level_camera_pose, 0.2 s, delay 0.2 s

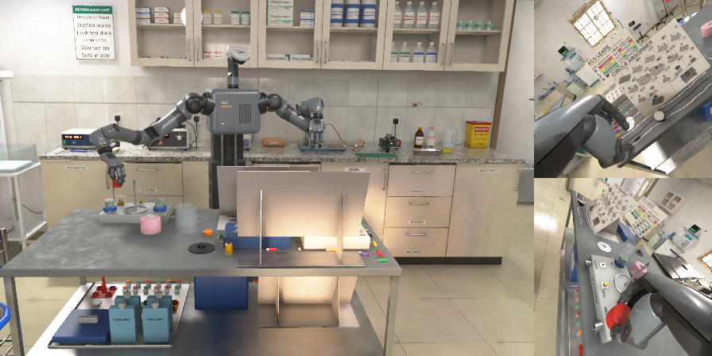R -685 515 1999, 0 100 1, 74 1 -68, 32, tips 17 21 123, 26 70 125, 6 70 124, -14 43 57. L 232 365 2144, 0 100 -1, -1 1 100, 12, tips 17 -27 123, 25 -66 125, 6 -44 75, -13 -40 67. Base. Camera 656, 0 24 97, 100 -2 0
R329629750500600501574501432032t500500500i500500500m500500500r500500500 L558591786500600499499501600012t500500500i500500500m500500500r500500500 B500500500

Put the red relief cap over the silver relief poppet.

R335637737500600501595500469018t501514497i500494498m500494498r500499500 Lr500500499
